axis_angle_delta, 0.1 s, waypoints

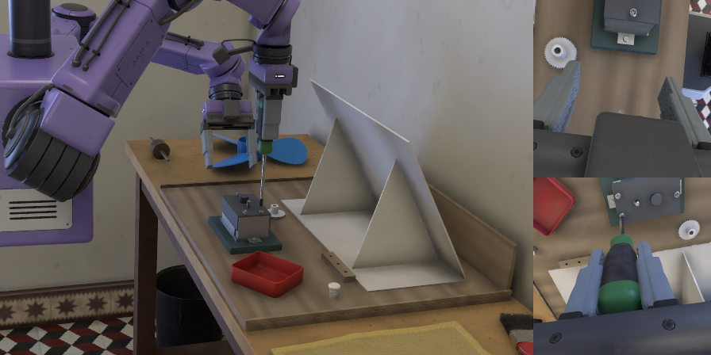R 450 71 1057, 0 0 -100, -5 100 0, 30. L 434 245 938, -1 -58 -82, -100 1 0, 78. Base. Camera 29 -1315 1486, 28 90 -34, 96 -27 7

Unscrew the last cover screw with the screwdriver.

right position: 0.0 0.0 -0.2; rotation: 0.00 0.00 -1.00 59.8; gripper: 0.0
left position: 0.0 0.0 0.0; rotation: -0.85 0.52 0.06 0.2
base: 0.0 0.0 0.0
